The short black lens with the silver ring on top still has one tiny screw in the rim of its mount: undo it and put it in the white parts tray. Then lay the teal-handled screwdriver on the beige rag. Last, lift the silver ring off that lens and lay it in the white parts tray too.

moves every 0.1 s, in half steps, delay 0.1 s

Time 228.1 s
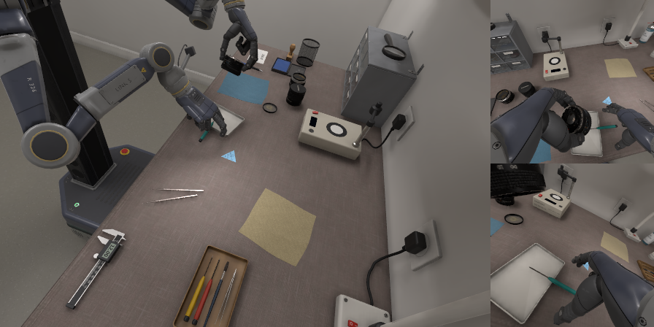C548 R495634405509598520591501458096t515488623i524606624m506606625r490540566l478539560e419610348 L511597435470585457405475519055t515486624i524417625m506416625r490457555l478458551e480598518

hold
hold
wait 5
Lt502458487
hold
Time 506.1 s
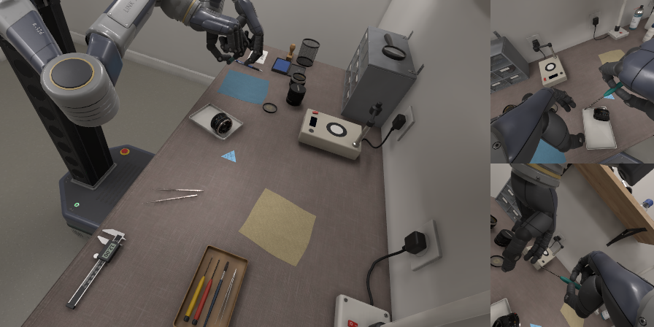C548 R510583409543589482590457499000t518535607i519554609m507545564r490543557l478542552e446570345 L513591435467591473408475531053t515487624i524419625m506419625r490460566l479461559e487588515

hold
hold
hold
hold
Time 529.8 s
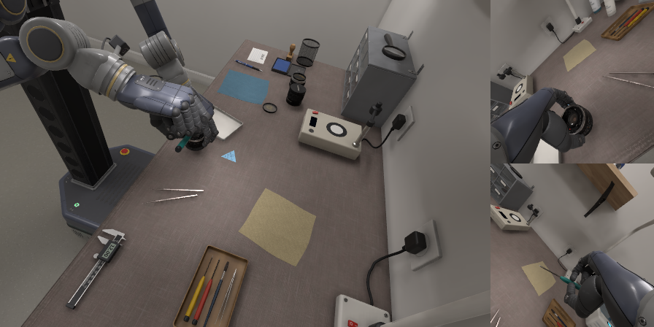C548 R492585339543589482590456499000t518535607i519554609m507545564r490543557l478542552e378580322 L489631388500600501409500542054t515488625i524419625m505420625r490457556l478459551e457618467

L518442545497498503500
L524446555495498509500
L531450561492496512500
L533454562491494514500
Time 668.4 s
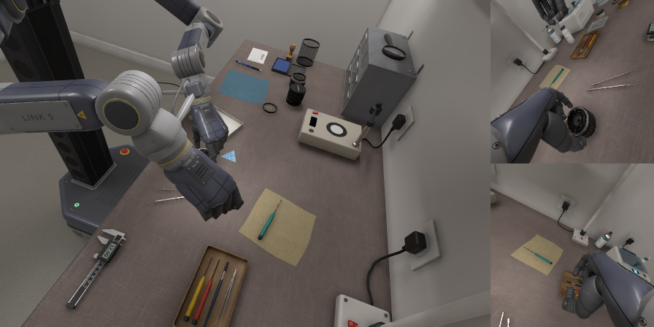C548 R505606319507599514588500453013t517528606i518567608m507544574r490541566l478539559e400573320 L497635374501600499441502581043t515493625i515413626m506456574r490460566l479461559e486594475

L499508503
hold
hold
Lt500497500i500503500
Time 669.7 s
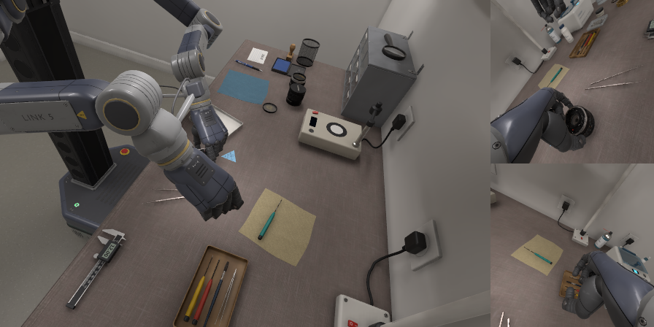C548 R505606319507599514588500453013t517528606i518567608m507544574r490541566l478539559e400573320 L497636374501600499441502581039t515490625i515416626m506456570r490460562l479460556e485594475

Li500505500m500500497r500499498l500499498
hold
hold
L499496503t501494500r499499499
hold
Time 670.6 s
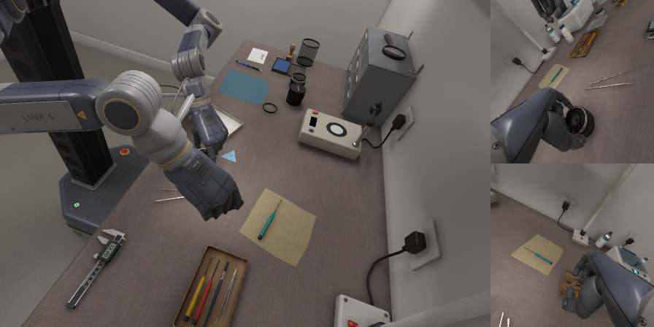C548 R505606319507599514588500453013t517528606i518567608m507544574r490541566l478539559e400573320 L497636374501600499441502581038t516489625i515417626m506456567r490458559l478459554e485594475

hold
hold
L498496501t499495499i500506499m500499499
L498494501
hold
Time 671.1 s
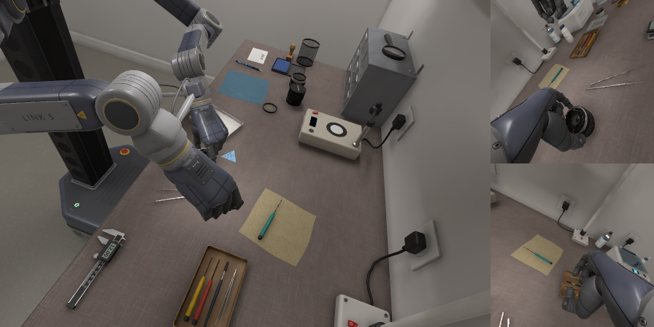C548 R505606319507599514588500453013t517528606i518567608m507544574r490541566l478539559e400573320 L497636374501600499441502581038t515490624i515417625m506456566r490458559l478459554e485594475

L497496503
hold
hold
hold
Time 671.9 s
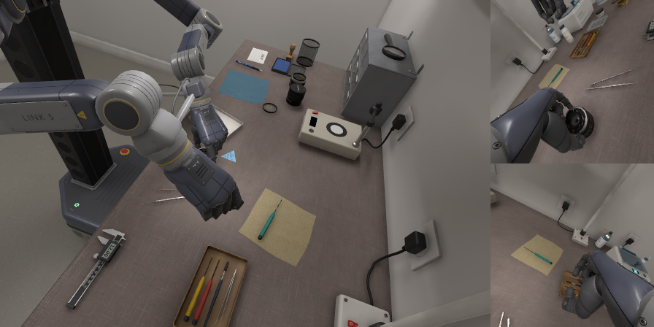C548 R505606319507599514588500453013t517528606i518567608m507544574r490541566l478539559e400573320 L496636374501600499441502581038t515490624i514418625m506455566r490458559l478459554e485594475

hold
L499500503t501495500i501504500
Lt500499500i500501500
Lt500501500i500499500
Lt500503500i500498500
hold
Li500499500
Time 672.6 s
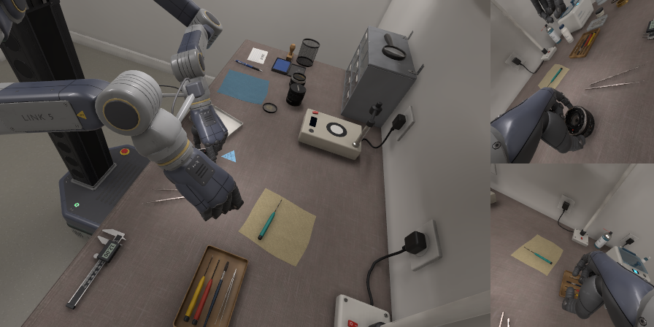C548 R505606319507599514588500453013t517528606i518567608m507544574r490541566l478539559e400573320 L496636374501600499441502581043t515493624i515415625m506455566r490458559l478459554e485594475

Lt500502500i500497500m500500501r500500501l500500501
Lm500501504r500501503l500501502
Lm500501505r500501505l501502503
Lm500500505l501501503
Lt500502500i500498500m500500504l501501502
Lr500500502l500500502
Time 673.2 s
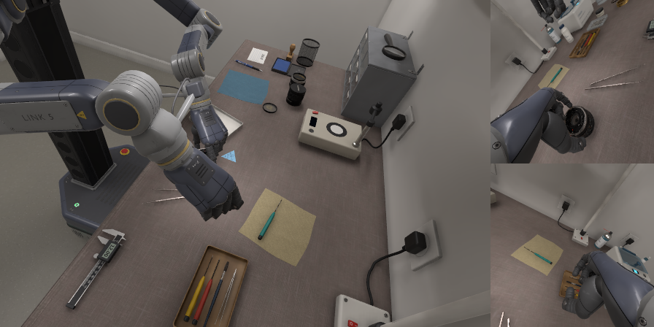C548 R505606319507599514588500453013t517528606i518567608m507544574r490541566l478539559e400573320 L496636374501600499441502581045t515494624i515412625m506456572r490459564l479461558e485594475

hold
Lm500500501
hold
L499490503
L499484503
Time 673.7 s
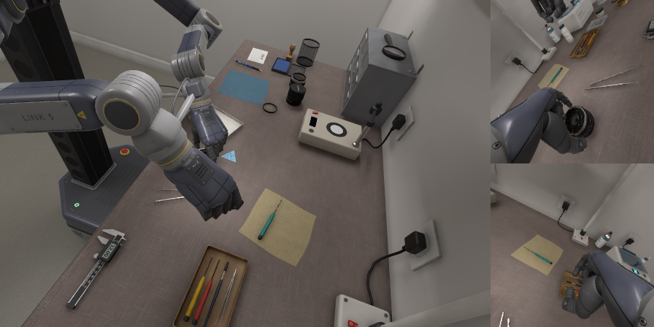C548 R505606319507599514588500453013t517528606i518567608m507544574r490541566l478539559e400573320 L496636374501600499441502581047t515495624i515411625m506456574r490460566l478461559e485594475

L499478503
L498476501
L499476503
L499480503e507486497
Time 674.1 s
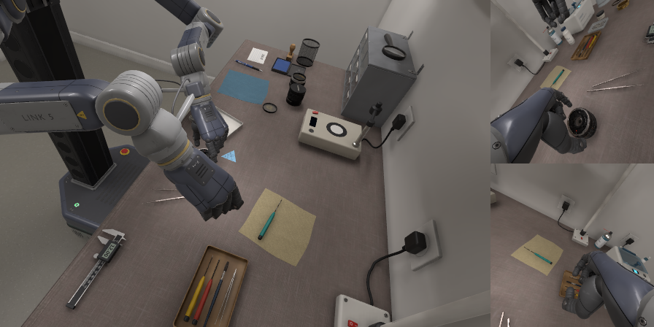C548 R505606319507599514588500453013t517528606i518567608m507544574r490541566l478539559e400573320 L496632374501600499441502581047t515495624i515411625m506456574r490460566l478461559e486592475

L499486503
hold
hold
hold
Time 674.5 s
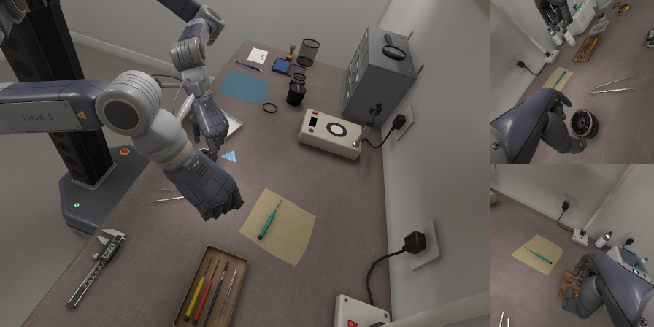C548 R505606319507599514588500453013t517528606i518567608m507544574r490541566l478539559e400573320 L496629374501600499441502581048t515496624i514410625m506456574r490460566l478461559e487591475

Lt500501500i500499500
Lt500504501i500495501
Lt500510500i500489500
Lt501513499i501487499
Lt501512498i501490498
Lt500507499
hold
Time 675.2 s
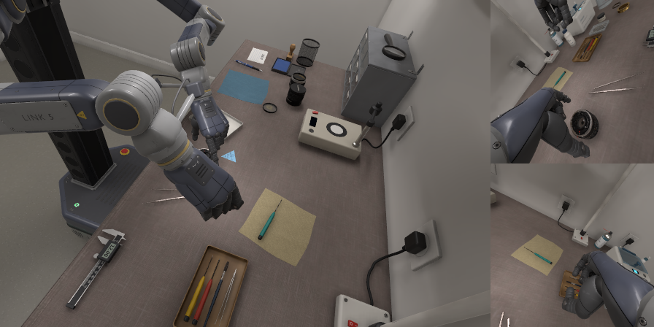C548 R505606319507599514588500453013t517528606i518567608m507544574r490541566l478539559e400573320 L496629374501600499441502581070t516510623i515395624m506456574r490460566l478461559e487591475

hold
hold
Lt500489501i500508502
Li500512502
Lt500488500i500512501
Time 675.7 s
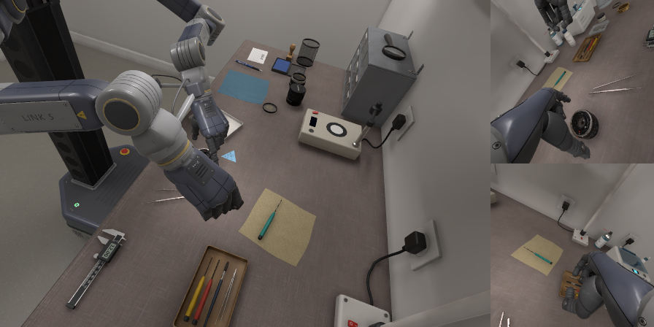C548 R505606319507599514588500453013t517528606i518567608m507544574r490541566l478539559e400573320 L496629374501600499441502581059t515503624i515402626m506456574r490460566l478461559e487591475

Lt500492498i500510495
Li500504499
Lt500496498i500502500
Lt500494500i500505502m500500498r500500499l501500499
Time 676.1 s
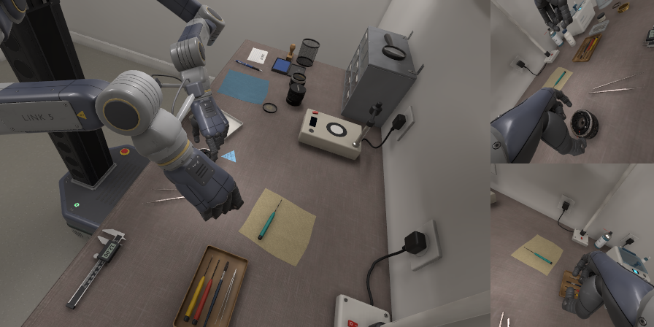C548 R505606319507599514588500453013t517528606i518567608m507544574r490541566l478539559e400573320 L496629374501600499441502581046t515494622i515411624m506456574r490460566l478461559e487591475

Lt500499499i500502499m499500500r500500501l501500500
Lt500498502i500503500m500500499r500500499
Lt500497502i500504500m500500497r500500497l500500498
Lt500496501i500505499l501500497
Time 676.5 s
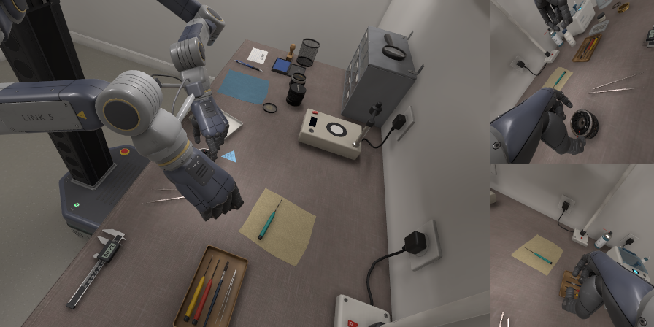C548 R505606319507599514588500453013t517528606i518567608m507544574r490541566l478539559e400573320 L496629374501600499441502581040t515491624i515416624m506456572r490459564l479461558e487591475

Li500503499m500500497r500500497
Lm500500497r500500497l501499498
Lm500500497l500500498
Lm500500497r500500497l500500498
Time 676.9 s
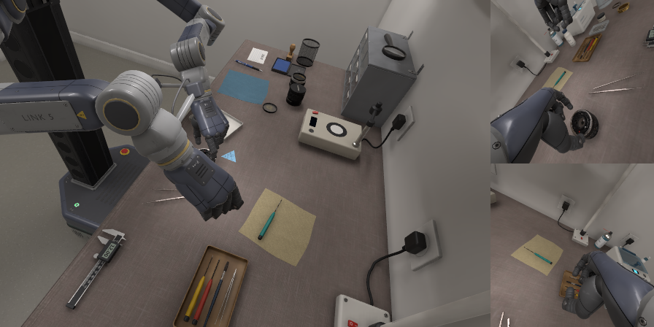C548 R505606319507599514588500453013t517528606i518567608m507544574r490541566l478539559e400573320 L496629374501600499441502581035t515488624i515419623m506456568r490460561l479461555e487591475

Lm500500497r500499497l500499498
hold
Lt500505496i500496494m500500508r500500507l500501506
Lt500503493
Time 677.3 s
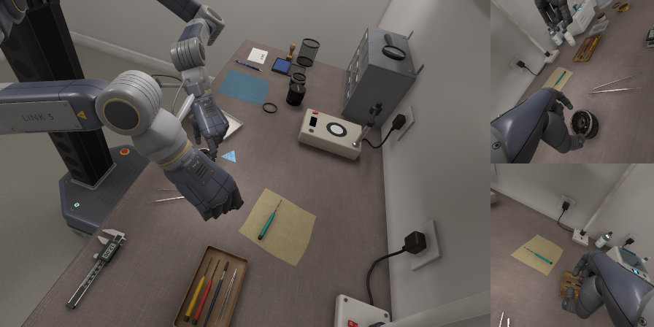C548 R505606319507599514588500453013t517528606i518567608m507544574r490541566l478539559e400573320 L496629374501600499441502581036t515489623i516418622m506457568r490459560l479460555e487591475

Lt500502496i500496499
Lt500497500i500503499m500500501r500500501l500499500
Lt500501499i499500499m500500501l500499500
Lt499501498
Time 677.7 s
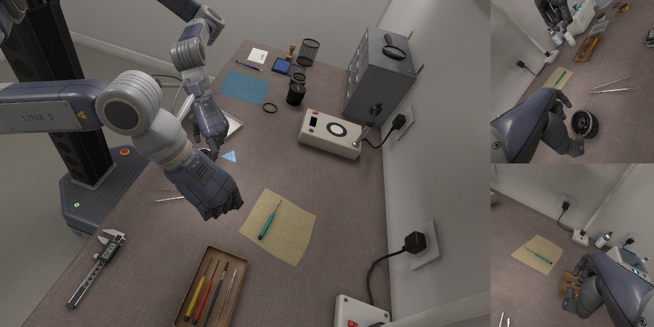C548 R505606319507599514588500453013t517528606i518567608m507544574r490541566l478539559e400573320 L496629374501600499441502581038t515490619i515418618m506456574r490460566l478461559e487591475

Lt498502498r500500501
Lt500501498
Lt501500499
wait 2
L501508502501500502500
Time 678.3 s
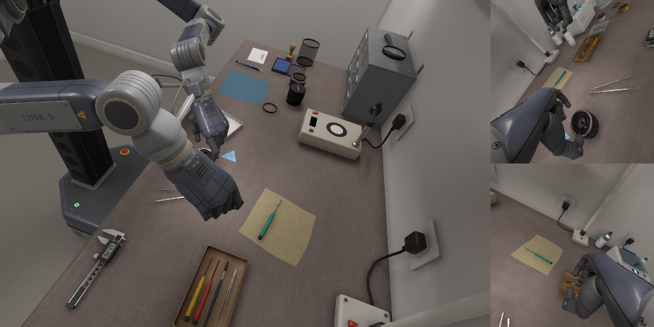C548 R505606319507599514588500453013t517528606i518567608m507544574r490541566l478539559e400573320 L496629374501600499441502581040t515491616i515415618m506456575r490460566l478460559e487591475

L500518500503500503500
L498522501
L498520501
L499516503
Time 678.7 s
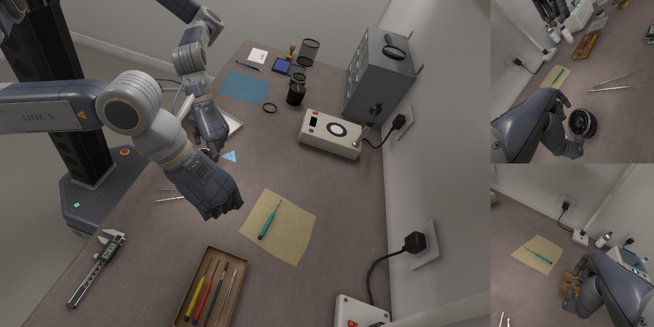C548 R505606319507599514588500453013t517528606i518567608m507544574r490541566l478539559e400573320 L496633374500600500441500581040t515491616i515415618m506456575r490460566l478460559e486592474

L499512503
L499510503
L499508503
hold
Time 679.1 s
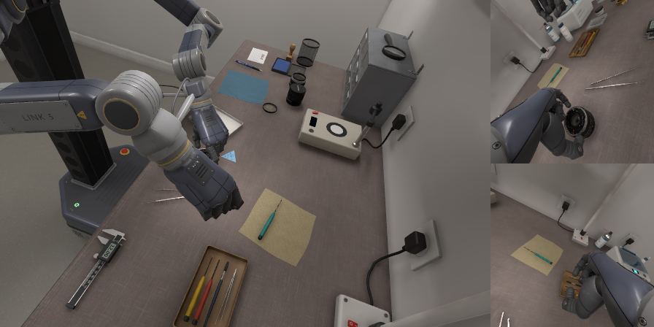C548 R505606319507599514588500453013t517528606i518567608m507544574r490541566l478539559e400573320 L497636374500600500441500581040t515491616i515415618m506456575r490460566l478460559e485594474

hold
hold
Lt500495493i501505493
hold
Lt501496493i501504492
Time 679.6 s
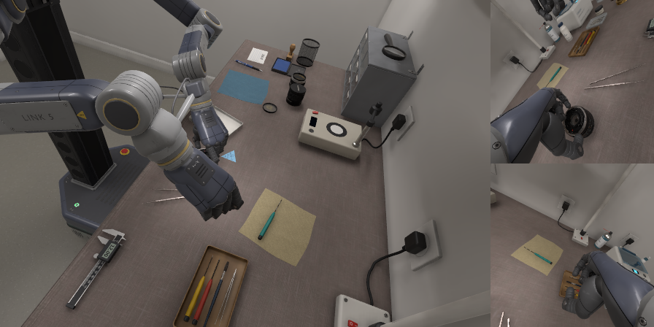C548 R505606319507599514588500453013t517528606i518567608m507544574r490541566l478539559e400573320 L497637374500600500441500581034t515487611i515420612m506456575r490460566l478460559e485594474

Lt501497497i501504495
Lt500499500i500502499m500500499r500500499
Lt500497499i500502499m500500497r500500497l501500498
Lt500497498i500502499
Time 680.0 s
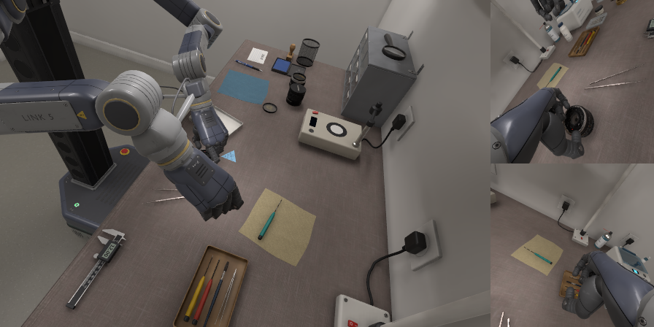C548 R505606319507599514588500453013t517528606i518567608m507544574r490541566l478539559e400573320 L497637374500600500441500581030t516485608i516423608m506456573r490460565l479460559e485594474

Lm500500497r500500497l500500497
Lt500497499i500503500m500500497r500500497
Lm500500497r500499498
Lt500498500i500502500r500499498l500499499
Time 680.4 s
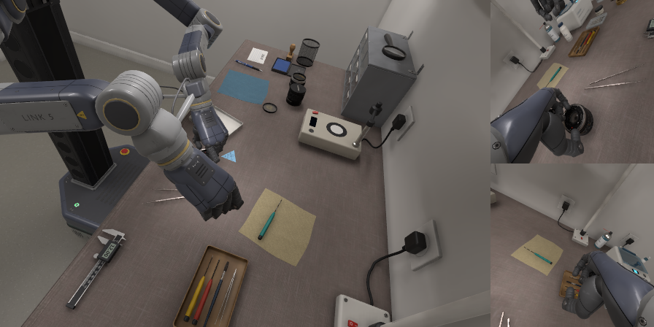C548 R505606319507599514588500453013t517528606i518567608m507544574r490541566l478539559e400573320 L497637374500600500441500581025t516481606i516426607m506456569r490459562l478460556e485594474

Lt500498500i500502500
Lt501498500
hold
Lt501498500i500501500
Lt500497500i500502500
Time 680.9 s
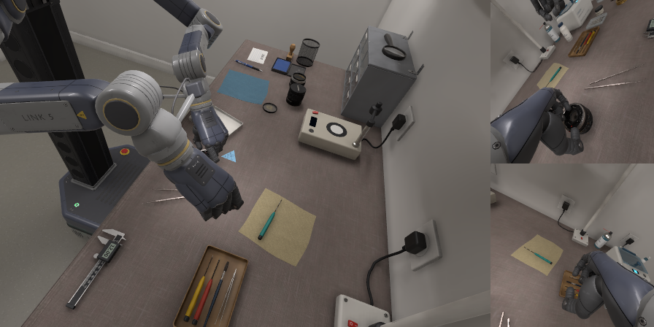C548 R505606319507599514588500453013t517528606i518567608m507544574r490541566l478539559e400573320 L497637374500600500441500581022t517479606i517428607m506456569r490459561l478459555e485594474

hold
Lt500498499i500502500
Lt500498499
Li500501500
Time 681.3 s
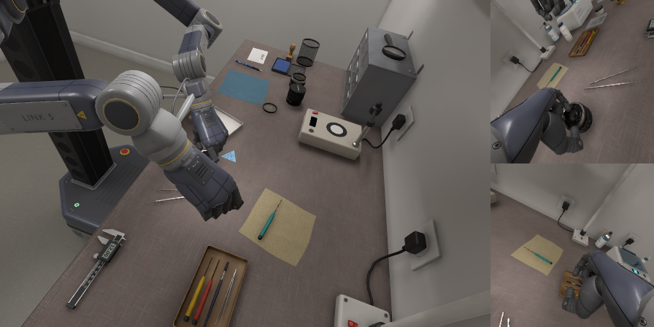C548 R505606319507599514588500453013t517528606i518567608m507544574r490541566l478539559e400573320 L497637374500600500441500581018t516477606i517430607m506456569r490459561l478459555e485594474

Lt500498500i500501500
Li500502500
Lt501496501i500504501m500500506r500501506l501501505
Li500504501
Lt501497500i501505500
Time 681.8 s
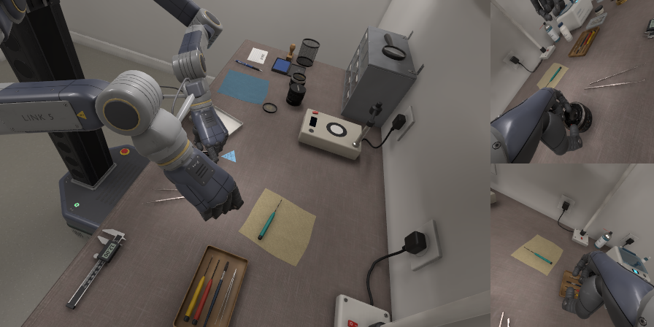C548 R505606319507599514588500453013t517528606i518567608m507544574r490541566l478539559e400573320 L497637374500600500441500581013t517473606i517434608m506457572r490460564l479460558e485594474

Lt501498500i501505500
Lt500498500i501505500
Lt500497500i500505500
Lt499497500i500505500
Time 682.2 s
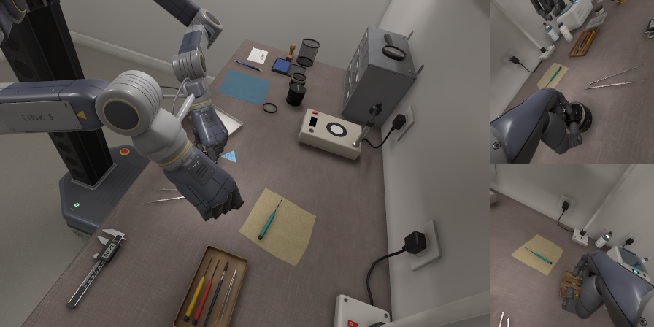C548 R505606319507599514588500453013t517528606i518567608m507544574r490541566l478539559e400573320 L497637374500600500441500581007t518470607i518440608m506456574r490460566l479461560e485594474

Lt500497500i501505500
Lt500497500i501505500
Lt500497500i500505500
Lt500497500
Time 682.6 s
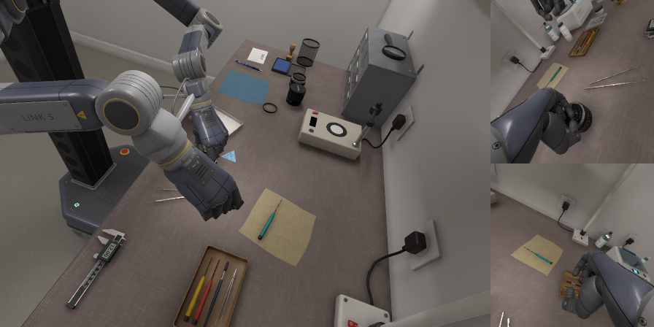C548 R505606319507599514588500453013t517528606i518567608m507544574r490541566l478539559e400573320 L497637374500600500441500581000t517466607i519446608m506456574r490460566l479461560e485594474

Lt500496500
Lt500496500i500502499
Lt500496499
Lt500495499
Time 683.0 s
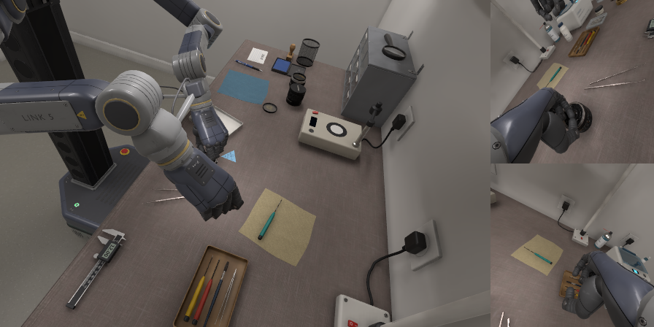C548 R505606319507599514588500453013t517528606i518567608m507544574r490541566l478539559e400573320 L497637374500600500441500581000t517461607i519448608m506456574r490460566l479461560e485594474

Lt500499499i500502499r500500499l500500499
Lt501498498i501503498m500500497r500500497l500500498
Ll500500497
Lt500498499m500500497r500500497
L499494503m500500497r500500497l500500498
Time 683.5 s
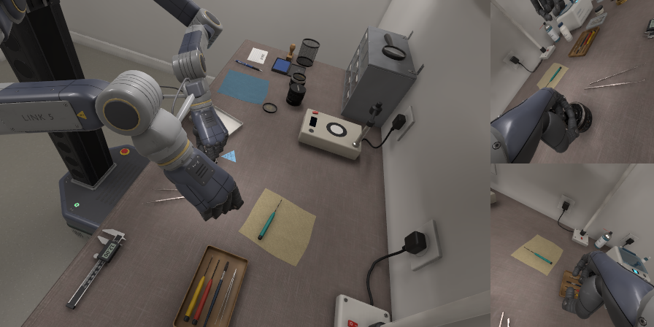C548 R505606319507599514588500453013t517528606i518567608m507544574r490541566l478539559e400573320 L497637374500600500441500581000t518460606i520449608m506456572r490460564l479460558e485594474

L499486503m500500497r500499498l500499498
L499482503
L499480503r499499499
L501482497t500499499i500501499
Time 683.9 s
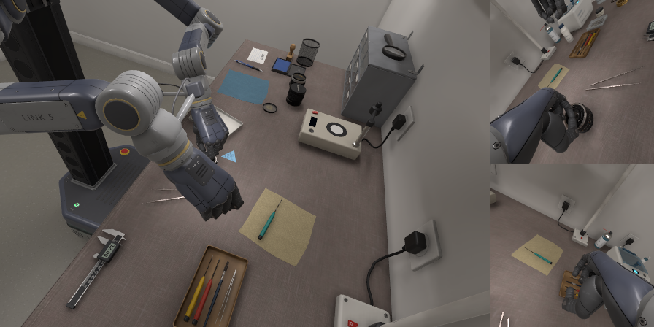C548 R505606319507599514588500453013t517528606i518567608m507544574r490541566l478539559e400573320 L497634374500600500441500581000t517460606i520449608m506456569r490459561l479460555e486593474

L507486491t500504500i499495500m500500502r500500502l500501501
L507490491t500506500i499492500m500500505r500500503l501502503
L503494497t500512500i498483500m500500505r500499503
Lt499519501i497479500m500500502r500500502l500501502
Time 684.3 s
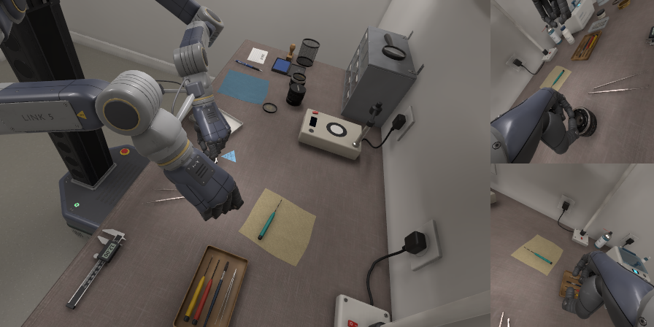C548 R505606319507599514588500453013t517528606i518567608m507544574r490541566l478539559e400573320 L498631372500600500441500581000t517465606i519442607m506456572r490459563l479461557e486591472

L499498503t498515501m500500501r500500502l500500502
Lt499509501m500500501
Lt500503500r500501501
Lt500501500
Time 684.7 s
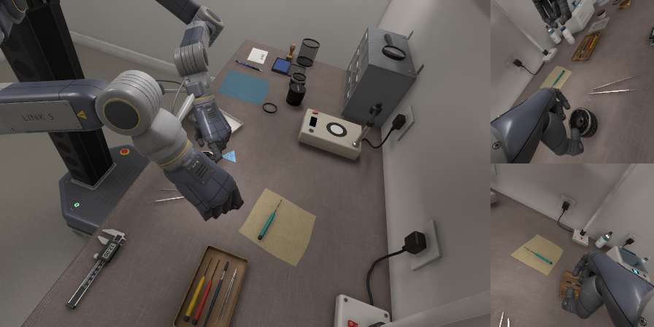C548 R505606319507599514588500453013t517528606i518567608m507544574r490541566l478539559e400573320 L498631372500600500441500581027t516482607i516424607m506456574r490459566l479461560e486591472

hold
hold
hold
hold
hold
Lt500502500i500498500
hold
Lt500502500
hold
hold
hold
hold
hold
Lt499502502i499498503
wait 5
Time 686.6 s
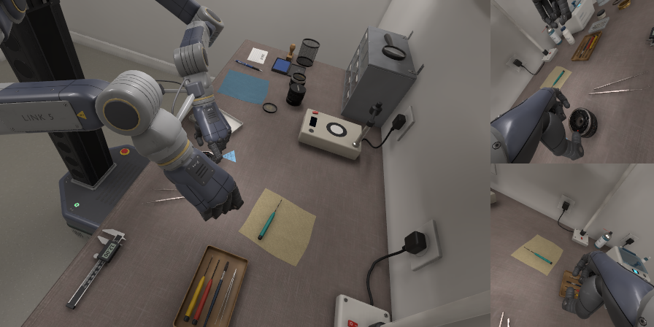C548 R505606319507599514588500453013t517528606i518567608m507544574r490541566l478539559e400573320 L498631372500600500441500581036t515488612i515417613m506456574r490460566l479461560e486591472

hold
hold
Lt500502503i500498503
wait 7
Lt500502503i500498503
hold
hold
Lt500501501
hold
hold
hold
hold
Lt500502503i500498503
hold
Li500499502
hold
hold
hold
hold
hold
L498508501
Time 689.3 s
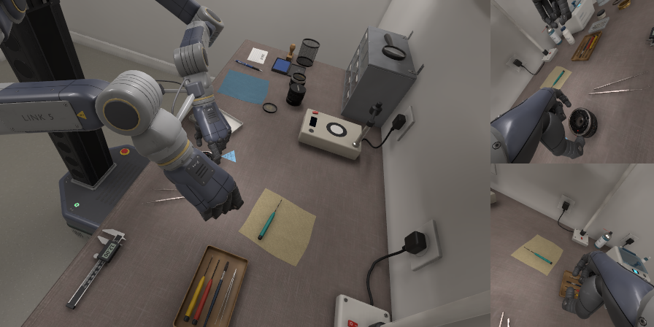C548 R505606319507599514588500453013t517528606i518567608m507544574r490541566l478539559e400573320 L498631372500600500441500581043t515493618i515414619m506456574r490460566l479461560e486591472

L497518499497500499500
L498520501e498504501
L499518503
L499512503
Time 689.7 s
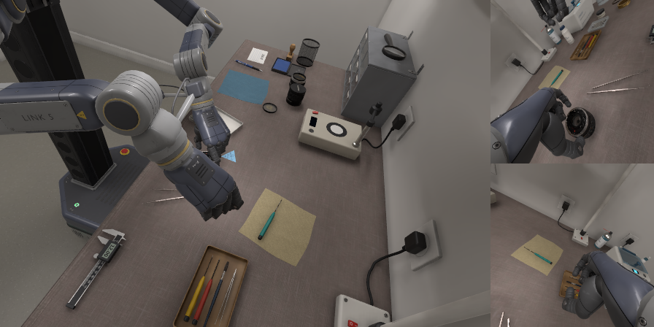C548 R505606319507599514588500453013t517528606i518567608m507544574r490541566l478539559e400573320 L498635372500600499441501581043t515493618i515414619m506456574r490460566l479461560e486592472

L499510503
L499506503
L499504503
hold
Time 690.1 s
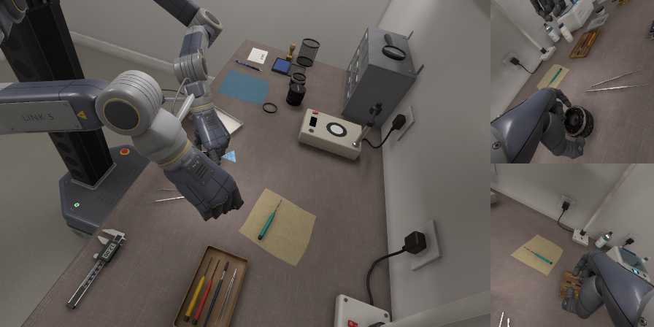C548 R505606319507599514588500453013t517528606i518567608m507544574r490541566l478539559e400573320 L498637372500600499441501581043t515493618i515414619m506456574r490460566l479461560e485593473

hold
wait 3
Lt500495493i500505492
Lt500495492
Lt500495492i500505492
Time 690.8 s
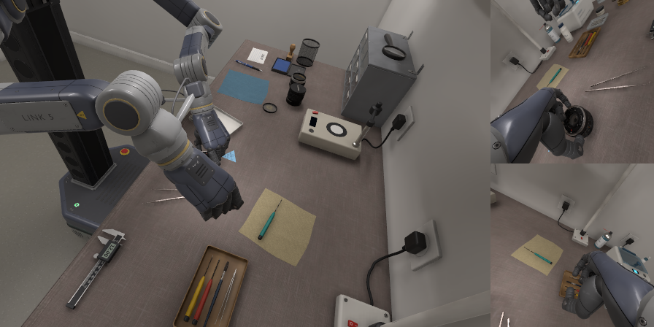C548 R505606319507599514588500453013t517528606i518567608m507544574r490541566l478539559e400573320 L498638372500600499441501581038t515489613i515417613m506456574r490460566l479461560e485593473

Lt500499503i500502503m500500499l500500499
Lt500500505m500500497r500500498l500499498
Lt500497501i501504499r500500497l501500497
Lt500495496m500500497r500500497l501500497
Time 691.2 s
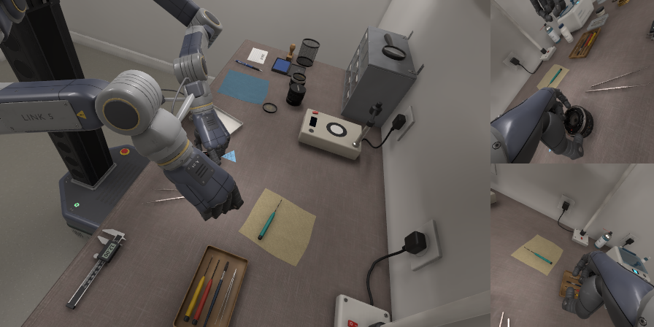C548 R504606319507599514588500453013t517528606i518567608m507544574r490541566l478539559e400573320 L498637372500600499441501581036t515489614i515419614m506456572r490460564l479461558e485593473

L499502503m500500497r500500497l500499498
Lr500499498
hold
hold
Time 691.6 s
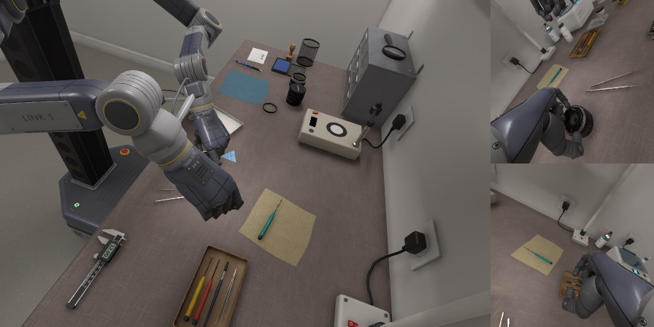C548 R505606319507599514588500453013t517528606i518567608m507544574r490541566l478539559e400573320 L498637372500600499441501581033t515486611i516419611m506456569r490459561l478460556e485593473

L499498503
L499496503
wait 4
L499496503
hold
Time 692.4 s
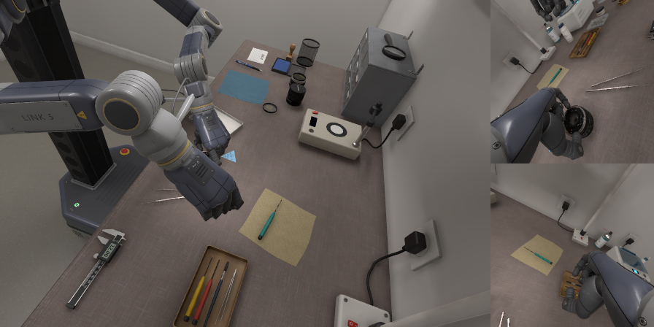C548 R505606319507599514588500453013t517528606i518567608m507544574r490541566l478539559e400573320 L498637372500600499441501581034t515487611i516420611m506456569r490459561l478460556e485593473

hold
hold
L499496503
hold
L498496501m500500499r500500499l501500499
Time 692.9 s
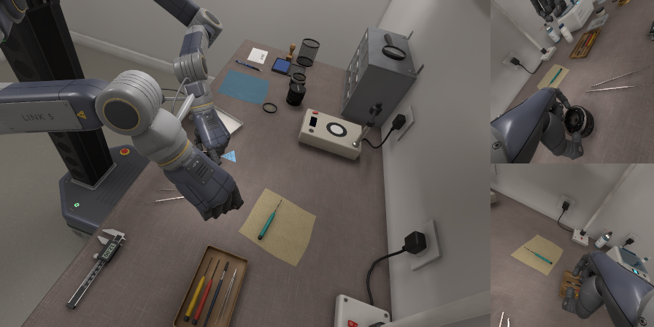C548 R505606319507599514588500453013t517528606i518567608m507544574r490541566l478539559e400573320 L498637372500600499441501581032t515486611i516421611m506456569r490459561l478460556e485593473

hold
L499496503i500501500
hold
hold
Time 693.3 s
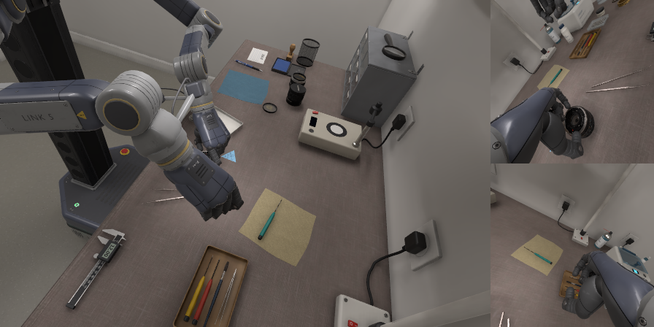C548 R505606319507599514588500453013t517528606i518567608m507544574r490541566l478539559e400573320 L498636372500600499441501581032t515485611i516421611m506456568r490459560l479460555e485593473

hold
L499492503
L499484503
L499480503
L499480503499500498500
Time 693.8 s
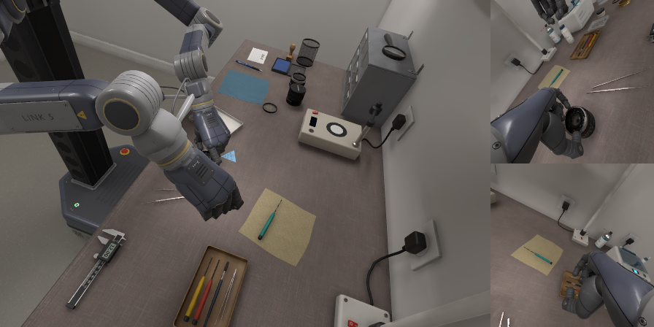C548 R505606319507599514588500453013t517528606i518567608m507544574r490541566l478539559e400573320 L498634372500600499441501581032t515485611i516421611m506456568r490459560l479460555e486592472

L500482500
L501488502
L499494503
hold
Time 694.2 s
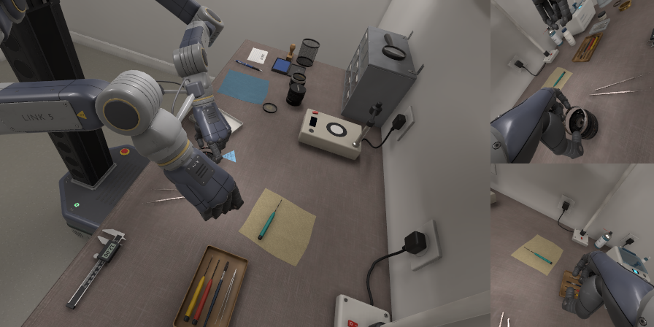C548 R505606319507599514588500453013t517528606i518567608m507544574r490541566l478539559e400573320 L498631372501600499441502581032t515485611i516421611m506456568r490459560l479460555e486591472

hold
hold
Lt500500501i500500501
Lt501504506i499494508m500500501
Lt501512512i499484513m500500503r500500502l500500501
